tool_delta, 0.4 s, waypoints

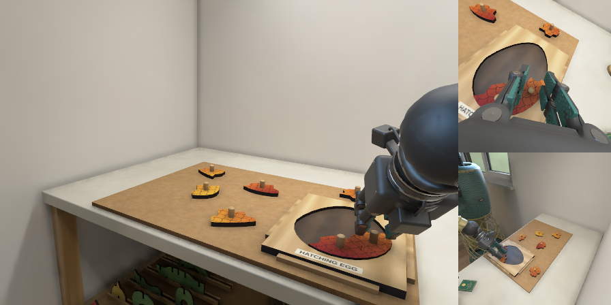R 232 194 407, 16 68 72, 98 1 -22, 31. Camera 256, 1 23 97, 100 -3 0

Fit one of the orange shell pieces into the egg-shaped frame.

R569504515510500491500
